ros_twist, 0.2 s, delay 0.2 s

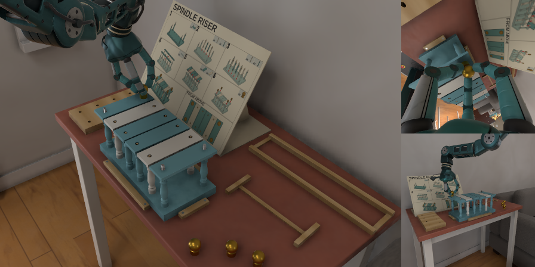R 580 14 165, 4 -37 -93, 11 -92 37, 22, tips 0 -19 151, 17 10 152, -18 10 152. Base. Camera -226 -509 763, 72 32 -62, 41 -91 1

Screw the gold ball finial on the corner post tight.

twist: {linear: {x: 0.002, y: 0.002, z: 0.004}, angular: {x: 0.03, y: 0.00, z: -0.92}}
gripper: {position: 0.006}
thumb: {thumb_x: 0.000, thumb_y: 0.030, thumb_z: -0.025}
index: {index_x: -0.040, index_y: -0.020, index_z: -0.040}
middle: {middle_x: 0.041, middle_y: -0.025, middle_z: -0.040}
cmd_vel: {linear: {x: 0.000, y: 0.000}, angular: {z: 0.00}}
